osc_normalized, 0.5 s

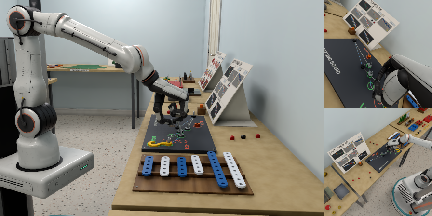R 539 194 50, 4 5 -100, 74 67 7, 0, tips 25 53 155, 27 78 158, 9 62 97, -14 58 87, -30 57 78. Base. Camera 937 -797 372, -40 89 -24, 91 41 1

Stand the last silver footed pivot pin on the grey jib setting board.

[0.006, -0.054, -0.029, -0.003, -0.007, -0.011, 0.99, 0.000, 0.000, 0.000, 0.000, 0.000, 0.000, 0.000, 0.000, 0.000, 0.000, 0.000, 0.000, 0.000, 0.000, 0.000, 0.000, 0.000, 0.000]
